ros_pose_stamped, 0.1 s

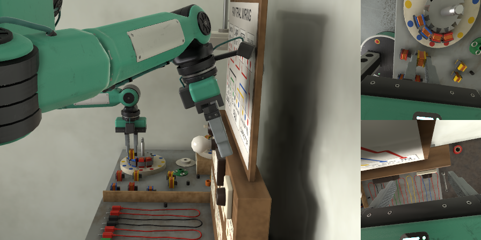R 573 -247 410, 35 0 -94, 0 -100 0, 110. L 307 437 114, 0 0 -100, 100 3 0, 17. Base. Camera 502 -928 653, -1 96 -30, 100 1 1
right_pose: {position: {x: 0.5731, y: -0.2471, z: 0.4096}, orientation: {x: -0.984, y: 0.000, z: -0.176, w: 0.001}}
right_gripper: {position: 0.1100}
left_pose: {position: {x: 0.3066, y: 0.4366, z: 0.1140}, orientation: {x: 0.696, y: 0.718, z: 0.001, w: 0.000}}
left_gripper: {position: 0.0172}
base: {forward: 0.0000, left: 0.0000, turn_left: 0.000}

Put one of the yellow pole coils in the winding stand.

right_pose: {position: {x: 0.5732, y: -0.2462, z: 0.4095}, orientation: {x: -0.984, y: 0.000, z: -0.176, w: 0.000}}
left_pose: {position: {x: 0.2935, y: 0.4938, z: 0.1151}, orientation: {x: 0.702, y: 0.712, z: 0.000, w: 0.000}}
left_gripper: {position: 0.0072}
